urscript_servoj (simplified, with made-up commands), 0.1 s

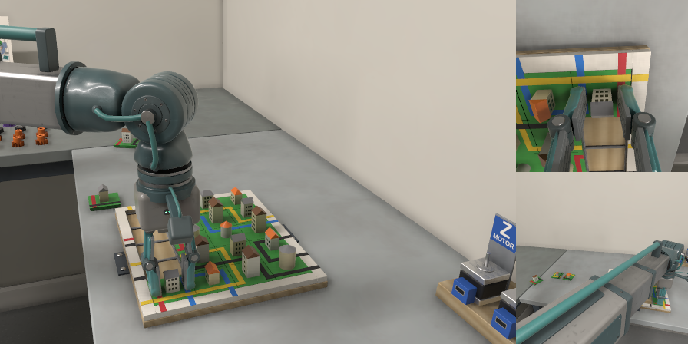R joints 29 88 93 93 0 -88 61, 614 -314 34, 0 0 -100, -100 -1 0, 30. Torso joints 594. Base. Camera 522 -851 404, 34 86 -38, 93 -35 2
servoj([0.5078, 1.5372, 0.093, 0.093, -0.0003, -1.5337, 1.0573])
rq_move(174)
set_torso([0.594])
set_base([0.000, 0.000, 0.0000])

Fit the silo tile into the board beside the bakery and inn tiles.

servoj([0.5083, 1.5371, 0.093, 0.093, 0.0010, -1.5337, 1.0568])
rq_move(159)
